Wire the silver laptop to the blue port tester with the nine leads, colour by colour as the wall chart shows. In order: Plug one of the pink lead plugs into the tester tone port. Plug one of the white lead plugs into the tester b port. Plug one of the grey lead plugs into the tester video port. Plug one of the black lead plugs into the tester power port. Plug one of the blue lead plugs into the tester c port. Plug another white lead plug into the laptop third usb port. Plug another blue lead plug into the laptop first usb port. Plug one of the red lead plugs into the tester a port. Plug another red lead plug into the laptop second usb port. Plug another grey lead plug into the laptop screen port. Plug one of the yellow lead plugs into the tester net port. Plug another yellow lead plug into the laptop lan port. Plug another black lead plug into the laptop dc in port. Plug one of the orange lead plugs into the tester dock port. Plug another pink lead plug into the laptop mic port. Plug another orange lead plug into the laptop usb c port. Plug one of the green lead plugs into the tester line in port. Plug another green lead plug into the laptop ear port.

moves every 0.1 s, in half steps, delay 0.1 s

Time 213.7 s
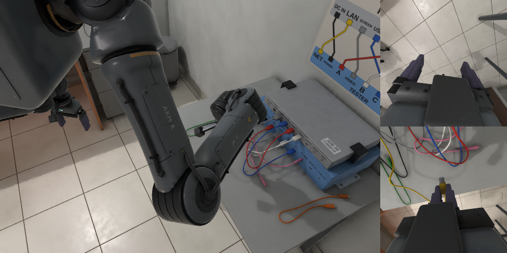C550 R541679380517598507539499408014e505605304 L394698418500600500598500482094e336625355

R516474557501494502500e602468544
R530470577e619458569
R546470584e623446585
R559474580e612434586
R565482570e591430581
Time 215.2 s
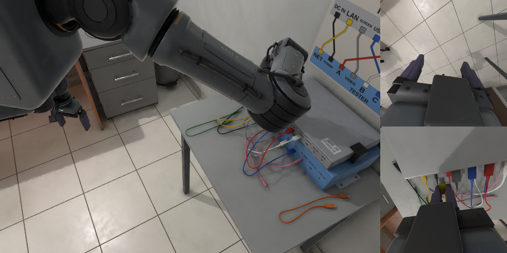C550 R576678417516598508544500410014e548588343 L394698418500600500598500482094e336625355

R500500500
hold
hold
R506500503
R510500506502500499500
R510500506
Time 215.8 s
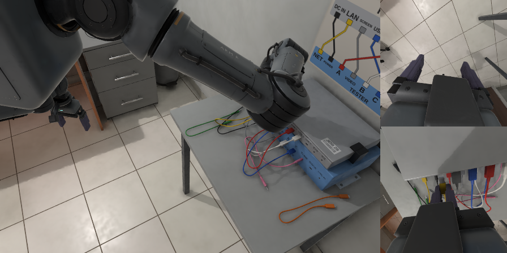C550 R577678418516598508544500410014e548588344 L394698418500600500598500482094e336625355

R508500503
R512498505499500498500
R520496508501500497500
R524494512503502496500
R533490517503502494500
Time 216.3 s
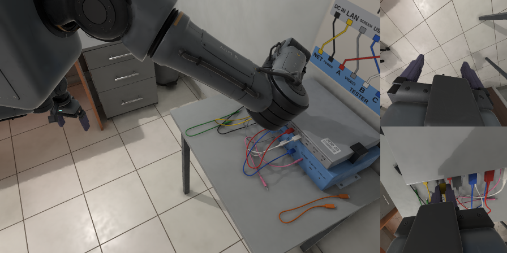C550 R579678419516598508544500410014e548588345 L393698417500600500598500482094e336625355

R540490520
R545488522504500491500
R541486519
R521490510
R508496503501502497500
